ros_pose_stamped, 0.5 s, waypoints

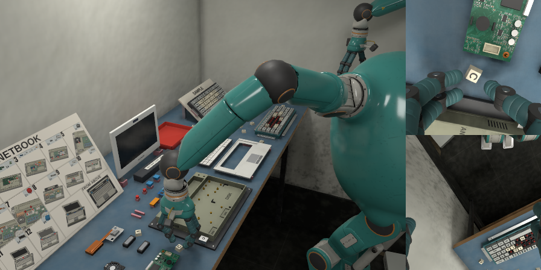R 290 -231 263, 0 0 -100, 0 100 0, 126, tips 0 -75 146, 12 74 147, -12 74 147. L 127 724 30, 0 0 -100, 78 62 0, 23, tips 0 21 146, 12 -20 147, -12 -19 147. Base. Camera -483 1072 710, 72 -51 -46, -58 -81 -2
right_pose: {position: {x: 0.2900, y: -0.2310, z: 0.2629}, orientation: {x: 0.000, y: 1.000, z: 0.000, w: 0.000}}
right_gripper: {position: 0.1261}
right_thumb: {thumb_x: 0.0000, thumb_y: -0.0749, thumb_z: 0.1456}
right_index: {index_x: 0.0115, index_y: 0.0736, index_z: 0.1467}
right_middle: {middle_x: -0.0115, middle_y: 0.0736, middle_z: 0.1467}
left_pose: {position: {x: 0.1266, y: 0.7235, z: 0.0304}, orientation: {x: -0.434, y: -0.901, z: 0.002, w: 0.000}}
left_gripper: {position: 0.0229}
left_thumb: {thumb_x: 0.0000, thumb_y: 0.0205, thumb_z: 0.1456}
left_index: {index_x: 0.0115, index_y: -0.0199, index_z: 0.1470}
left_middle: {middle_x: -0.0115, middle_y: -0.0190, middle_z: 0.1466}
base: {forward: 0.0000, left: 0.0000, turn_left: 0.000}

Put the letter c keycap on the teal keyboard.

right_pose: {position: {x: 0.2901, y: -0.2309, z: 0.2628}, orientation: {x: 0.000, y: 1.000, z: 0.000, w: 0.000}}
left_pose: {position: {x: 0.1268, y: 0.7247, z: 0.0169}, orientation: {x: -0.434, y: -0.901, z: 0.002, w: 0.000}}
left_gripper: {position: 0.0099}
left_thumb: {thumb_x: 0.0000, thumb_y: 0.0134, thumb_z: 0.1457}
left_index: {index_x: 0.0115, index_y: -0.0119, index_z: 0.1471}
left_middle: {middle_x: -0.0115, middle_y: -0.0125, middle_z: 0.1467}
base: {forward: 0.0000, left: -0.0003, turn_left: -0.001}
